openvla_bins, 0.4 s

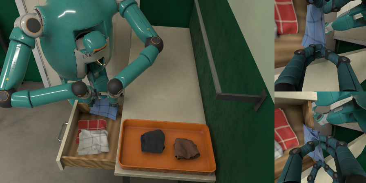R -235 38 1270, 9 21 97, 7 -98 20, 0, tips 0 -11 145, 12 5 146, -12 4 147. L -129 48 1271, -13 29 95, 7 -95 30, 0, tips 0 9 145, 12 -2 145, -12 -3 145. Base. Camera 1760, 4 -69 -72

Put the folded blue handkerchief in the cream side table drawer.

124 154 123 120 126 129 0 128 128 128 128 128 128 128 128 128 124 154 122 120 128 130 0 128 128 128 128 128 128 128 128 128 128 128 128
